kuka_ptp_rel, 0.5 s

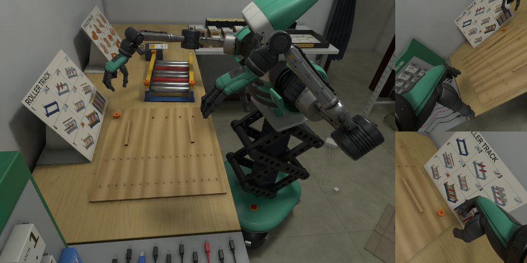R joints 101 34 -71 70 72 -70 16, 711 -157 136, -1 1 -100, 95 32 -1, 38, tips 15 20 124, 24 73 125, 6 73 125, -10 41 66, -21 39 60. L joints 129 88 -68 118 99 -96 23, 419 344 302, 0 1 -100, -99 17 0, 96, tips 15 12 123, 21 -106 124, 4 -106 125, -13 -107 122, -28 -104 102. Torso joints 149. Base. Camera 675 917 710, -23 -75 -62, -96 26 4

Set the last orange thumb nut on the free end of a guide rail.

R: PTP_REL {A1 -3.68, A2 -9.85, A3 -1.48, A4 -13.01, A5 2.75, A6 7.74, A7 -12.23}
L: PTP_REL {A1 -0.20, A2 0.14, A3 -0.19, A4 0.18, A5 -0.09, A6 0.26, A7 0.01}
SET_torso({t1 1.4})
